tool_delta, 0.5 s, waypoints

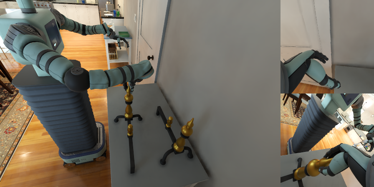R -39 471 587, 0 100 -1, -72 0 70, 26, tips 12 19 105, 18 58 106, 3 57 106. L -111 394 1072, 45 76 -46, -72 0 -69, 69, tips 13 1 104, 18 -81 106, 3 -80 106. Base. Camera 1552, 4 64 77, 100 -6 0

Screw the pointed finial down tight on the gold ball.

R500500501500500588482t503518496i499488497m500494498 L500500500500500500501t500500500i500499500m500500500 B500500500
